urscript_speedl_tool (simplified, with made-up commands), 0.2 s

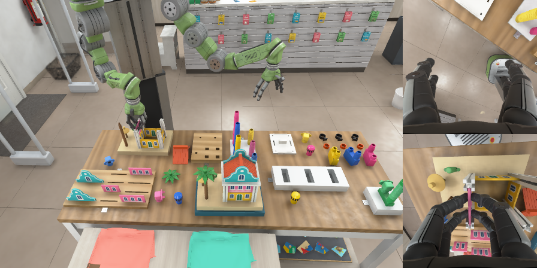R -362 842 992, -7 100 1, 100 7 -6, 0, tips 19 -7 146, 18 7 146, -18 7 146, -18 -7 146. L 327 784 1160, 0 100 0, -90 0 -44, 126, tips 18 74 147, 18 -74 147, -18 -74 147, -18 74 147. Base. Camera 986, -3 68 73, 100 4 0

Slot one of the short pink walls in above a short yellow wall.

right: speedl(in_tool([0.000, 0.004, 0.021, 0.00, 0.00, 0.00]), a=5)
right: rq_move(255)
right: set_thumb([0.000, 0.000, 0.000])
right: set_index([0.000, 0.000, 0.000])
right: set_middle([0.000, 0.000, 0.000])
right: set_ring([0.000, 0.000, 0.000])
left: speedl(in_tool([0.000, 0.000, 0.000, 0.00, 0.00, 0.00]), a=5)
left: rq_move(0)
left: set_thumb([0.000, 0.000, 0.000])
left: set_index([0.000, 0.000, 0.000])
left: set_middle([0.000, 0.000, 0.000])
left: set_ring([0.000, 0.000, 0.000])
set_base([0.000, 0.000, 0.00])
